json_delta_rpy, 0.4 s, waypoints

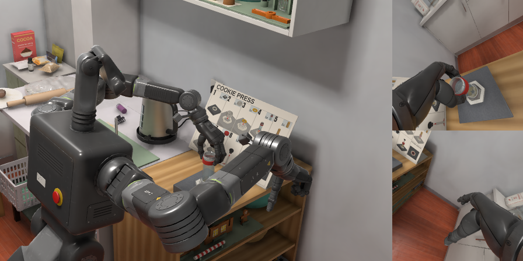R 370 -468 330, 0 0 -100, 100 0 0, 96, tips 15 -12 123, 23 106 124, 6 106 125, -10 40 66, -21 39 60. L 550 13 151, -1 -1 -100, -25 97 -1, 43, tips 15 -17 124, 24 -75 125, 6 -75 125, -10 -43 56, -22 -42 50. Base. Camera -555 -1137 1114, 59 66 -47, 76 -65 4

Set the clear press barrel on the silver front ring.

{"right": {"position": {"x": 0.5, "y": 0.2, "z": -0.5}, "thumb": {"thumb_x": -0.1, "thumb_y": 0.3, "thumb_z": 0.1}, "index": {"index_x": -0.6, "index_y": 0.1, "index_z": 0.0}, "middle": {"middle_x": -0.7, "middle_y": 0.0, "middle_z": 0.0}, "ring": {"ring_x": -0.1, "ring_y": 0.0, "ring_z": -0.2}, "little": {"little_x": 0.2, "little_y": 0.0, "little_z": 0.0}}, "left": {"position": {"x": -1.4, "y": -1.6, "z": -1.2}, "rotation": {"roll": -0.3, "pitch": 0.1, "yaw": -48.4}, "grip": 0.30, "thumb": {"thumb_x": 2.3, "thumb_y": -29.2, "thumb_z": -7.5}, "index": {"index_x": -1.3, "index_y": 15.4, "index_z": -3.0}, "middle": {"middle_x": -0.2, "middle_y": 13.5, "middle_z": -4.0}, "ring": {"ring_x": -0.2, "ring_y": 0.2, "ring_z": -0.1}, "little": {"little_x": 0.7, "little_y": 0.8, "little_z": 0.4}}, "base": {"forward": -0.1, "left": 0.1, "turn_left": 0.0}}
